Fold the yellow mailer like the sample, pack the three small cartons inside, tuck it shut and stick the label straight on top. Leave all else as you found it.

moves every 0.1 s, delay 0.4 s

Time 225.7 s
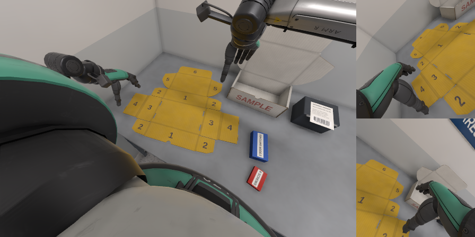C559 R539570340500600499550500587096t515488623i521606624m504606625r487607622l472604602e590522260 L443594335500600500449501414096t515512623i521394624m504394625r487393622l472396602e407591249 E530555

hold
R500496500 L500497501e495494500
R500489499e498484498 L500489500e489483499
R499479499e497472496 L500480499e490476498
R499473499e496467495 L499474499501500500500e494474499
R500473499e496468496 L499473499e496475501
R501477500e497471496 L500476500e496476502
R501481501e497475497 L501480500e498478500
R500488501e497479498 L500488501e500480496
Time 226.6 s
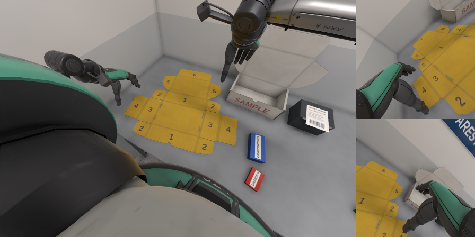C558 R540569341501600500550500587096t515488623i521606624m504606625r487607622l472604602e590521260 L443593336501600500449501414096t515512623i521394624m504394625r487393622l472396602e405590251 E530555

R500496500e498489499 L500495500499500500500e500488496
R500500500
hold
hold
hold
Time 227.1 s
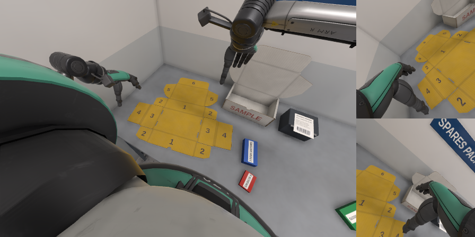C557 R542571344501600500550500586096t515488623i521606624m504606625r487607622l472604602e590518261 L445595339501600500449501414096t515512623i521394624m504394625r487393622l472396602e405589253 E530555

L500499500 E495499
E477496
E447492
E412486
E381482
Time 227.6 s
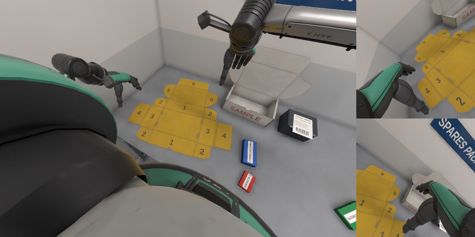C557 R541572344500600499550500587096t515488623i521606624m504606625r487607622l472604602e590518261 L444595339501600500449500414096t515512623i521394624m504394625r487393622l472396602e404589253 E530555

E361478
E353477
E359478
E377481
E408486
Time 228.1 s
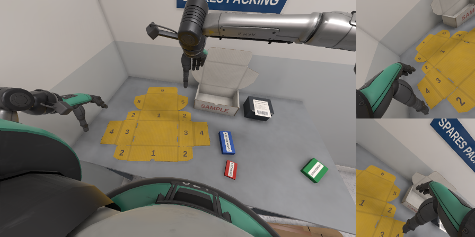C554 R499573351501600500516500599096t515488623i521606624m504606625r487607622l472604602e573519291 L410596313501600500483500401096t515512623i521394624m504394625r487393622l472396602e403590218 E509552

E444491
hold
hold
hold
hold
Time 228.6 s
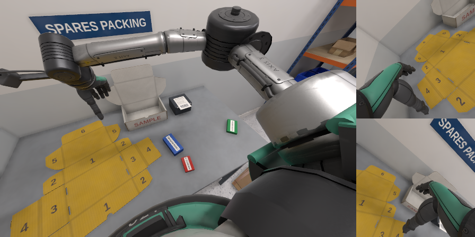C548 R425575326501600500453500588096t515488623i521606624m504606625r487607622l472604602e520521324 L377598242500600500546500411096t515512623i521394624m504394625r487393622l472396602e429592162 E472546

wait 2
B499500500
B495502500
B486506500
B476511499
B467515499
B460519499
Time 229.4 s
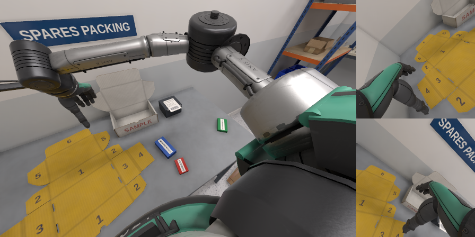C547 R419575321501600500448500585096t515488623i521606624m504606625r487607622l472604602e514522325 L377598234500600500552500414096t515512623i521394624m504394625r487393622l472396602e433593158 E468546

B455521499
B452522499
B451522499
B452522499
B455521499
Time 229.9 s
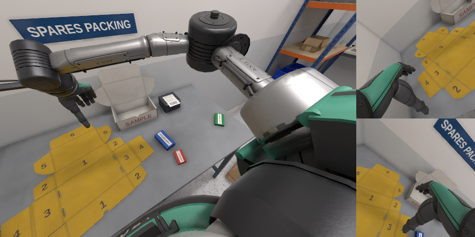C547 R419575321501600500448500585096t515488623i521606624m504606625r487607622l472604602e514522324 L377598234500600500552500414096t515512623i521394624m504394625r487393622l472396602e433593157 E468546

B459519499
B465516499
B474512499
B484507500
B493503500
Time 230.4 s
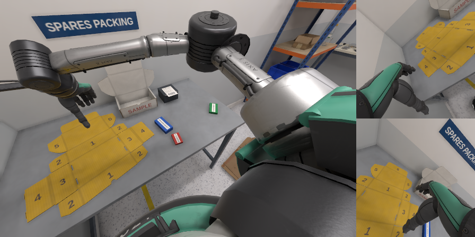C547 R419575322501600500448500585096t515488623i521606624m504606625r487607622l472604602e515522323 L377598234500600501552500414096t515512623i521394624m504394625r487393622l472396602e433593156 E468546

hold
hold
hold
hold
hold
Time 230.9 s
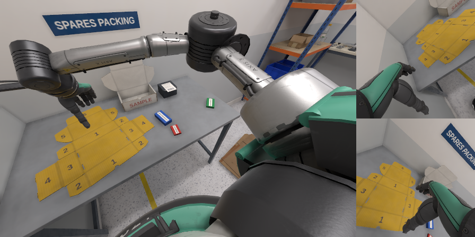C547 R419575322501600501448500585096t515488623i521606624m504606625r487607622l472604602e514522326 L377598235500600501552501414096t515512623i521394624m504394625r487393622l472396602e433593159 E468546

E509502
E533506
E565512
E593517
E605520
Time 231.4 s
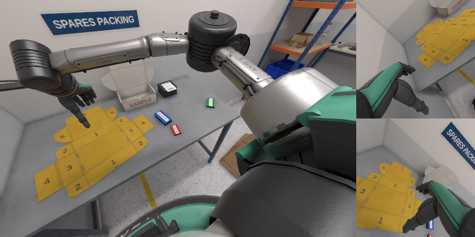C547 R419575322501600500448500585096t515488623i521606624m504606625r487607622l472604602e514522325 L377598234500600501552500414096t515512623i521394624m504394625r487393622l472396602e433593158 E468546

E596518
E567512
hold
hold
hold
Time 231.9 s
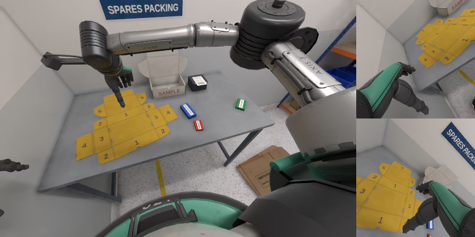C551 R452574342501600500477500597096t515488623i521606624m504606625r487607622l472604602e543520315 L384597272500600500522500403096t515512623i521394624m504394625r487393622l472396602e414591182 E487549

hold
hold
hold
hold
R499501499499500501500
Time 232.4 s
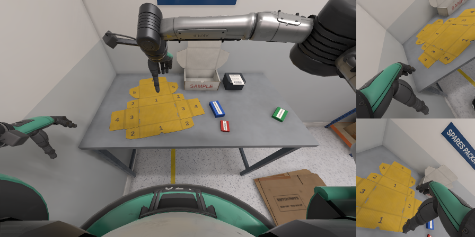C553 R479573350501600500500500600096t515488623i521606624m504606625r487607622l472604602e562519303 L397596297501600500499500400096t515512623i521394624m504394625r487393622l472396602e406591203 E500552

R496503497498500504500
R491505492495501509500
R485508487491502514500
R478509482487504519500e507515501
R473509478484506524500e507519501
R470505474480508530500e512524500
R468499472475510534500e514529499
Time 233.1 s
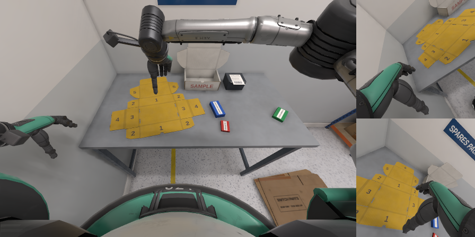C553 R476574347492600495501505600096t515488623i521606624m504606625r487607622l472604602e563521303 L397596297501600500499500400096t515512623i521394624m504394625r487393622l472396602e406591203 E500552

R468490472470513538500e515533497
R469480474466516541500e518536494
R474470478461518543500e518539491
R479461484455520544500e517542489
R486452492449521545500e514544486
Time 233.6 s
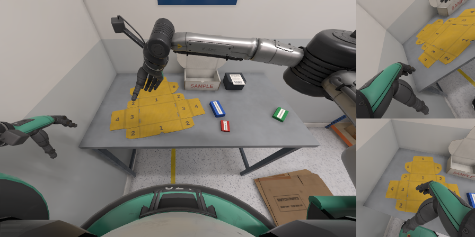C553 R459576334445577468503540591096t515488623i521606624m504606625r487607622l472604602e568532303 L397596297501600500499500400096t515512623i521394624m504394625r487393622l472396602e406590203 E500552

R494448501444520546500e510546483
R504446512439518547500e505547480
R516452525435517547500
R531463540432517548500
R547480553429516548500
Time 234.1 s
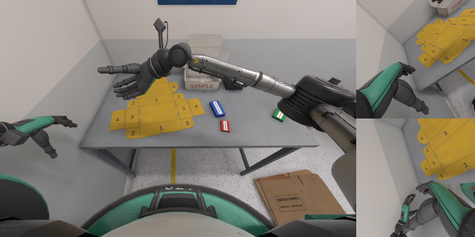C553 R446554325405487471475588540096t515488623i521606624m504606625r487607622l472604602e575551299 L397596297501600500499500400096t515512623i521394624m504394625r487393622l472396602e406591203 E500552

R560503561427515549500
R570527562427516550500
R576552556428517550500
R578575545430518550500
R580593530432520550500
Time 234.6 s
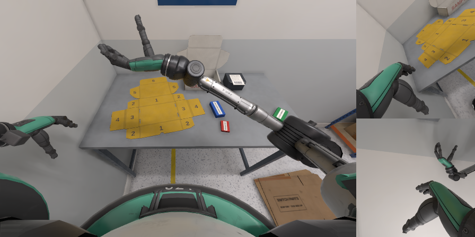C553 R462534347450435557414539469096t515488623i521606624m504606625r487607622l472604602e577574287 L397596297501600500499500400096t515512623i521394624m504394625r487393622l472396602e406591203 E500552

R584602515437524544500
R587596502446525532500e511516457
R586581492455523518500e516508465
R580565484463518508500e518502471
R572550477468513502500e520497476
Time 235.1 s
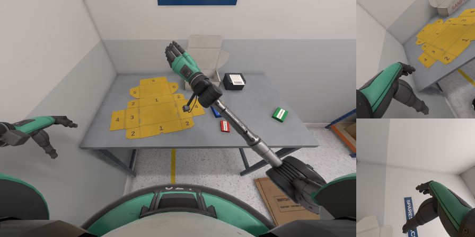C553 R503571372500527596423438517096t515488623i521606624m504606625r487607622l472604602e577594265 L397596297501600500499500400096t515512623i521394624m504394625r487393622l472396602e406591203 E500552

R563539472472508500500e520494479
R553530469474504500500e519493482
R544523468477502501500e517493484
R537517468480500501500e515493486
R530511470482498501500e514492488
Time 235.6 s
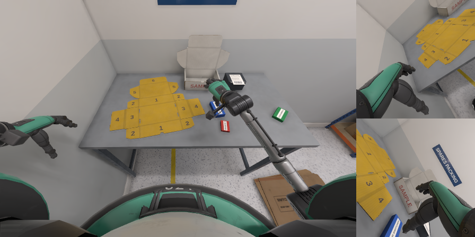C553 R544608363514584553453458578096t515488623i521606624m504606625r487607622l472604602e586597247 L397596297501600500499500400096t515512623i521394624m504394625r487393622l472396602e406591203 E500552

R523506472485496501500e512492490
R518503475488496501500e510493492
R514501479490496501500e509495493
R510500484492497501500e507495496
R507499489494498501500e505496497
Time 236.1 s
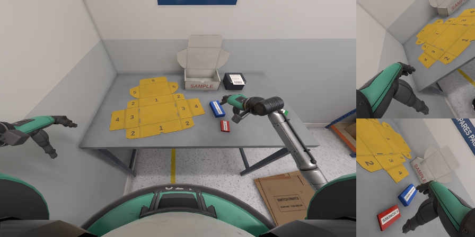C553 R563619346512597520455488588096t515488623i521606624m504606625r487607622l472604602e595593239 L397596297501600500499500400096t515512623i521394624m504394625r487393622l472396602e406591203 E500552

R504499493496499501500
hold
hold
hold
hold
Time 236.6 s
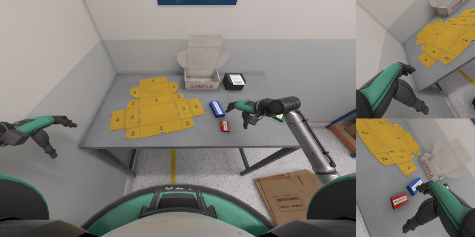C553 R569619337509599506450499587096t515488623i521606624m504606625r487607622l472604602e599590235 L397596297500600500499500400096t515512623i521394624m504394625r487393622l472396602e406591203 E500552

hold
hold
R501500501
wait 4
L501501504500501499500
L503504512500502498500e498505511
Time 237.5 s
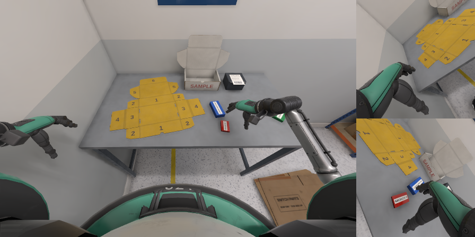C553 R569619336509599505450500586096t515488623i521606624m504606625r487607622l472604602e599590235 L397596297501600500499500400096t515512623i521394624m504394625r487393622l472396602e406591203 E500552

L506508522501504497500e498508521
L510511532501506496500e498510529
L514513540500509495500e496510537
R500499500 L518514546500511496500e495508544
L521514550499512497500e495506548
L523512551499512499500e495502550
R500500500 L524510550499512501500e496498550
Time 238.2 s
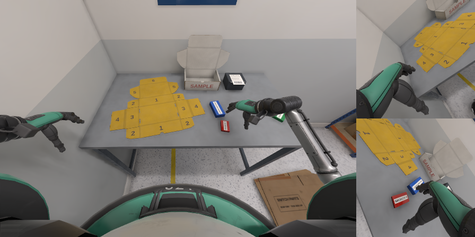C553 R569619336509599505450500586096t515488623i521606624m504606625r487607622l472604602e599590235 L400599306505600501494501400096t515512623i521394624m504394625r487393622l472396602e405593210 E500552

L522508547498512504500e496495547
L518506542498511505500
L514505535498509506500
L510503528499507506500
L506502520499505505500e497491520
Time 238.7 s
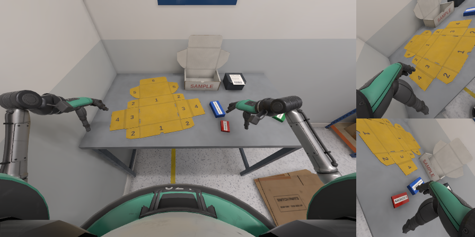C553 R569619336509599505450500586096t515488623i521606624m504606625r487607622l472604602e599590235 L412606332508600496471498404096t515512623i521394624m504394625r487393622l472396602e401594240 E500552

L502500512500503503500
L500500505
hold
hold
hold
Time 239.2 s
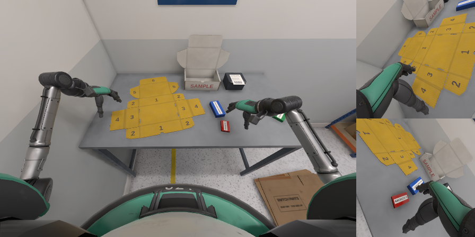C553 R569619336509599505450500586096t515488623i521606624m504606625r487607622l472604602e599590235 L418608347498600492459492409096t515512623i521394624m504394625r487393622l472396602e400590253 E500552

hold
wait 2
R500518499t500505501i500495501m500494500r500494500l500496502
R501535498500499500500t500511501i500489501m500489500r500489500l500492504
R501539497t500511501i500488501m500488500r500488500l500493504
R501530498t500512500i500488500m500488500r500488500l500495502
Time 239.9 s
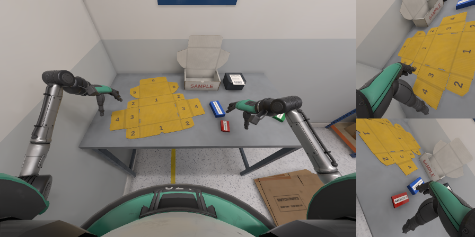C553 R569619336509599505450500586096t515488623i521606624m504606625r487607622l472604602e599590235 L418608348497600492458492410096t515512623i521394624m504394625r487393622l472396602e400589254 E500552

R500522499t500512500i500489500m500488500r500488500l501494503
R499516499t500512500i500489500m500488500r500488500l501493503
R500509499t500506500i500498500m500498500r500494500l500490502
R500503500t501521498i500491499m500495499r500496500l500491501
Rt500502500i500498500m500497500l500497500
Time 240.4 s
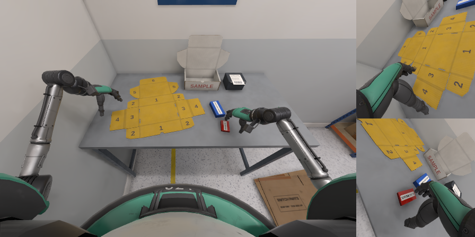C553 R570633336509599505449500586076t515501624i521591626m504593625r488593622l472596606e597592232 L418608348497600492458492409096t515512623i521394624m504394625r487393622l472396602e400589254 E500552

Rt500512498i500492499m500494499r500499500l500498500
Rt499492500i500502500m500499500l500499500
R500500500
R502501500t500492501
R511502500
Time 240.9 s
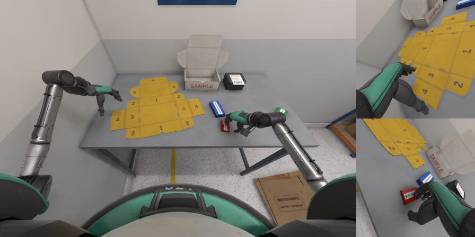C553 R570637335509599505449500586044t516521624i521579625m504581625r488581622l472584609e596593231 L418608348497600492458492409096t515512623i521394624m504394625r487393622l472396602e400589254 E500552

R521502500
R527502500
R528502500
R528502500i500499500 L501500500
R527500500
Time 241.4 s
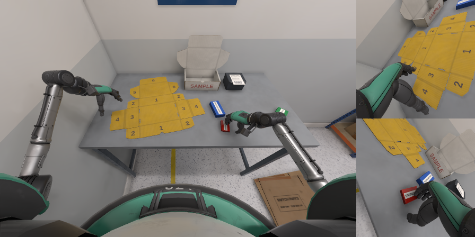C553 R571637335509599505449500586052t515513624i521581625m504580625r488581622l472583609e597592231 L418608348497600492458492409096t515512623i521394624m504394625r487393622l472396602e400589254 E500552

R527500500
R527501500
R527501500
R525501500
R516501500
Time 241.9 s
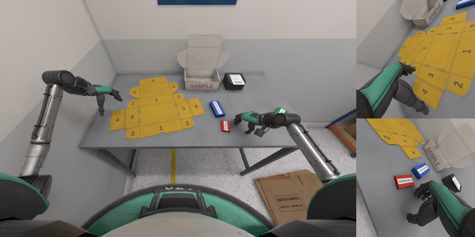C553 R585638335509599505449500586052t515513624i521580625m504580625r488581622l472583609e601589230 L418608348497600492458492409096t515512623i521394624m504394625r487393622l472396602e400589254 E500552

hold
hold
hold
R499478500
R497458501t500497500i500503500m500503500r500503500l500503500
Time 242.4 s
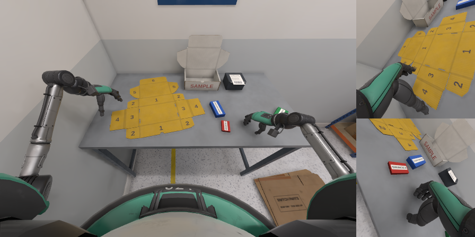C553 R597639335509599505449500586052t515513624i521580625m504580625r488581622l472583609e604586230 L418608348497600492458492409096t515512623i521394624m504394625r487393622l472396602e400589254 E500552

R485454507500501500500t500492500i500508500m500509500r500508500l501506500
R469467512498501501500t500487500i500513500m500514500r500513500l500509498
R457481517498501501500t500488500i500512500m500512500r500512500l500508498
R451492520498502501500l500507497
R449498521498502501500
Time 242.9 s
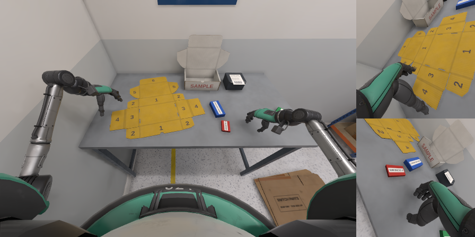C553 R597631336509599505449500586053t515513624i521581625m504581625r488582622l472584609e606584230 L418608348497600492458492409096t515512623i521394624m504394625r487393622l472396602e400589254 E500552

R448498521498502501500e477514532
R448498520498502501500e474514532
R448499520498502502500l499502499e472511532
R449499520498501501500e471508532
R449498520498501501500
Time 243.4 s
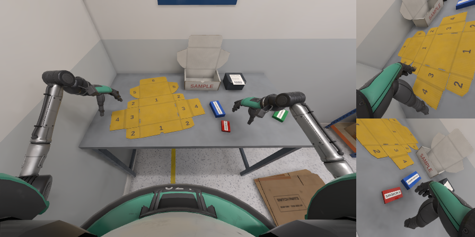C553 R573621345508600501452503587083t515498624i521596625m504595625r488596622l473595607e600587246 L418608348497600492458492409096t515512623i521394624m504394625r487393622l472396602e400589254 E500552

R449499520498502501500
R449499520498502501500 L500503500t500498501i500502501m500503500r500503500l500502501
R449498520498502501500 L501518500t500492501i500508501m500508500r500509500l500506503
R449499520498502501500 L502536500t500496501i500502500m500501500r500505500l500504502
R452507518498502501500 L502547500499500500500t500479503i500511502m500507500r500506500l500505502
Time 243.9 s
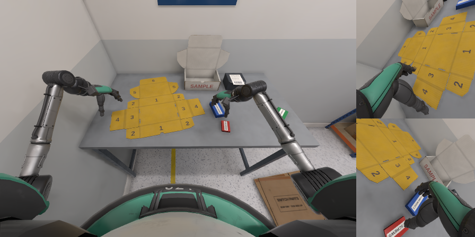C553 R549621354506600497454506589083t515498624i521596625m504595625r488596622l473594607e588591259 L418608348497600492458492409096t515512623i521394624m504394625r487393622l472396602e400589254 E500552

R458517516499501501500 L502547501t500496500i500504500m500504500l500499500
R474530510 L501544500m500505500l500502501
R489538504 L502539499t500494500i500504500m500503500
R499537500 L501528499t501473499i500514501m500508500
R501529499 L501518500t500504500i500498500m500501500
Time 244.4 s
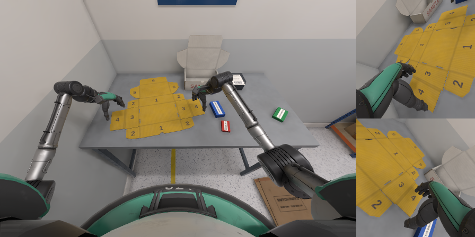C553 R524622365505600492457509590083t515498624i521596625m504595625r488596622l473594607e570590274 L418621348497600492458491410088t515503625i521401626m504399625r488400622l472401605e402592251 E500552

R501521500 L500513500t500513499m500498500l501501501
R500515500e502500500 L500511500
R501510499m500501501 L499511499i500491499m500497500l501500500
Rm500502501 L500511500498501501500i500490498m500497500l500499500
Li500489498
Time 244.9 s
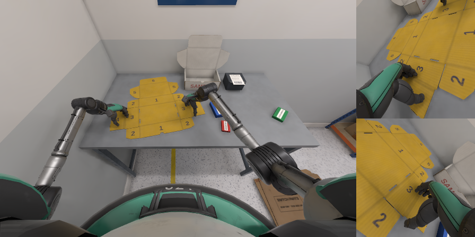C553 R516638367504600492457509590083t515498624i521596625m504595625r488596622l473594607e563591275 L419638349497600491458491410059t516485626i521413627m504408625r488403622l472403606e405595249 E500552

R500509501m501501502 Li500488498
L500510501i500487498m500497501
R501509500496500499500m501503502 Li500488498
Li500498499m500496501
Rm500504502 Li500505501m500494502
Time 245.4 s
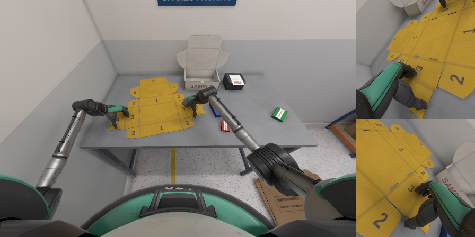C553 R516640368503600495457506590083t515498624i521596625m504595624r488596622l473594607e564592276 L419639350497600495458494410079t515502625i521410626m504405625r488403622l473403606e405595249 E500552

Li500506502
Rm500505502 Li500505501m500493502
Lm500492502
Rm500506501
Lm500491501
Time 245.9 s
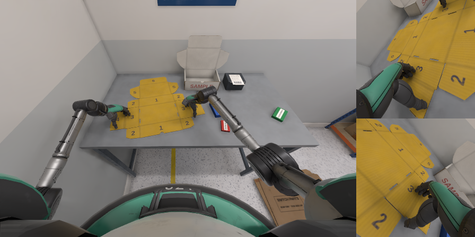C553 R516639369503600495457506590082t515498624i521596625m504594625r488596622l473594607e564592276 L419639350497600495458494410084t515502625i521399624m504407624r488403622l473404607e405595249 E500552

hold
Rm500506501 Lm499490501
R500510499m500507501 L500509499
R501509494 L501509495m499490501
R502509488 L501509491m500490501
R502509483 L502509486
R502509478 L503508482m502494502
R502509473m503494502 L504508479m503498502
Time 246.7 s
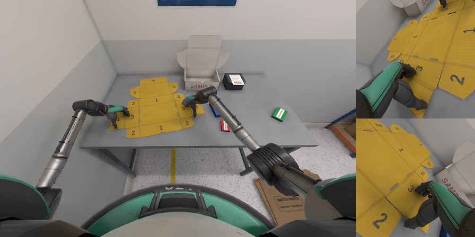C553 R516639368503600495457506590083t515498624i521596625m504595625r488596622l473594607e564592276 L419639350497600495458494410082t515502625i521404625m504405625r488403622l473404607e405595249 E500552

R504508470m503488503 L505508477m504505502
R507508467m503484503 L506508475m504511503
R508508465m503482502 L507507474m505514503
R510509463m503480502 L508507473m505517503
R511509462m502482501 L509508474m504519502
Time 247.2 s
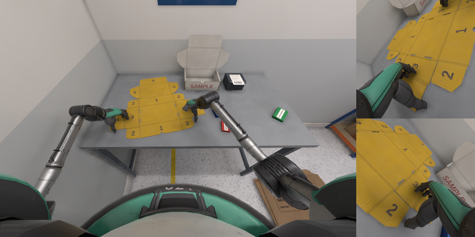C553 R517639358503600496458505590090t515498624i521596625m503610624r488596622l473594607e569595268 L419639342497600496459495409091t515502625i521404625m501388624r488403622l473404607e404596241 E500552

R514509461m501485501 L512508474m503519501
R516509461m500486501 L514508475m502518501
R519508462m499488501 L516508475m501516501
R521508462 L517508476
R522508463 L519507477
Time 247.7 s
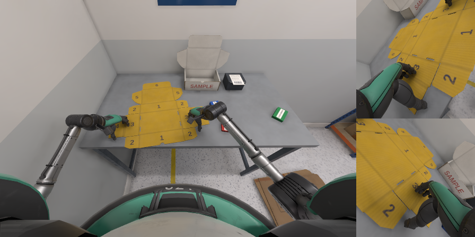C553 R522639340502600496457505590084t515498624i521596625m506597625r488596622l473594607e579599252 L424639329497600496458495409085t515502625i521405625m505399625r488403622l473404607e404596228 E500552

R522508465m499493502 L520507479i501499500m500505501
R522508468m499494502 L520507481m500502501
R521508471 L520507483m500499502
R519508474m499494502 L519507485m500497502
R517508478m499495502 L517507487i502501501m500495502
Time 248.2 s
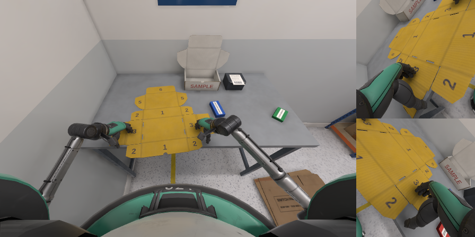C553 R531639323502600495457505590081t515498624i521596625m505592625r488596622l473594607e591596236 L432639319497600495459495409079t515502625i520404625m505412625r488403622l473404607e406596219 E500552

R512508486 L511507491m501493502
R506509492m499495501 Lm501491502
R503509496 Li500502500m502491501
Lm502489501
Rm500493501 Lm502488501
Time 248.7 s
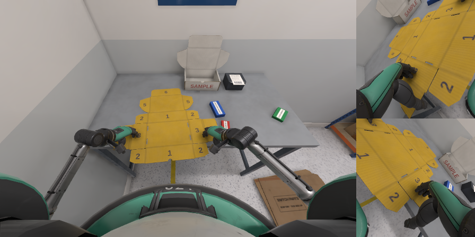C553 R538639313502600495457505590083t515498624i521596625m504595626r488596622l473595607e599591227 L439638314497600495459494409079t515502625i521403625m503412625r488403622l473404607e408596215 E500552

Li500502500m503487501
Lm503486501
Li500502501m503486501
Rm500492501 Lm502486501
Li499501500m502487500
Lm501488500
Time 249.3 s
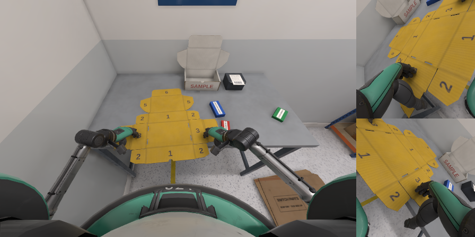C553 R538639313503600495457505590084t515498624i521596625m503597625r488596622l473595607e600590226 L439638313497600495459494409081t515502625i522404625m504409625r488403622l473404607e408596214 E500552

R503508496 L502508498
R504508490m501492502 L503507495
R504508482m501491502 L503507492m501492501
R504508475 L504507489m501495502
R504508471m501489501 L504506488m501498502
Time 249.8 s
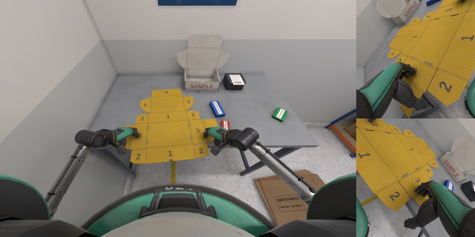C553 R538639313503600495457505590084t515498624i521596625m504597625r488596622l473595607e599590227 L440638313497600495459494409084t515502625i521405626m505402625r488403622l473404607e408596214 E500552

R503507472 L504506488i500499500m502503502
R503507476m501489501 L504507489m503507502
R502507484 Lm503512502
L501506495m503514502
R501507495496500499500m501493502 Lm502517502
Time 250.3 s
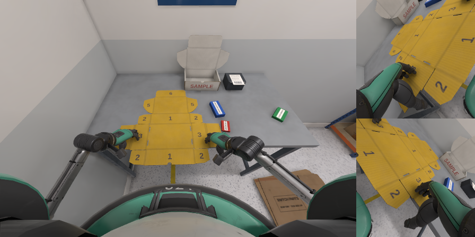C553 R540639304503600495457505590084t515498624i521596625m504597625r488596622l473595607e602586220 L441638309497600495459495409089t515502625i521405625m503391625r488403622l473404607e408595211 E500552

Rm501494502 Lm502518502
Rm501495502 Lm501519502
Lm500517501
Rm501496501 Lm500515501
Rm501497501
